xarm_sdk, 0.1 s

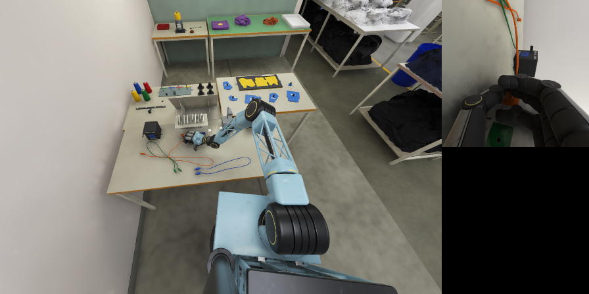R 680 572 64, 19 96 -22, 5 21 98, 2, tips 0 -26 180, 30 -18 147, 0 0 168, -30 -22 139. Base. Camera 8 210 1043, 53 5 -85, 9 -100 0
arm.set_servo_cartesian([680.3, 572.0, 63.5, 102.7, -0.2, 168.7])
arm.set_gripper_position(11)
arm.move_thumb(0.0, -25.5, 180.4)
arm.move_index(30.3, -18.5, 147.5)
arm.move_middle(0.0, -0.2, 167.9)
arm.move_ring(-30.3, -22.2, 138.9)
base.move(0.0, 0.0, 0.0)

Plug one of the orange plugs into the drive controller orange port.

arm.set_servo_cartesian([687.9, 573.8, 63.3, 102.7, -0.1, 168.5])
arm.set_gripper_position(0)
arm.move_thumb(0.0, -8.8, 174.4)
arm.move_index(30.3, -17.9, 147.9)
arm.move_middle(0.0, -15.8, 157.7)
arm.move_ring(-30.3, -22.3, 138.7)
base.move(0.1, 0.0, 0.0)
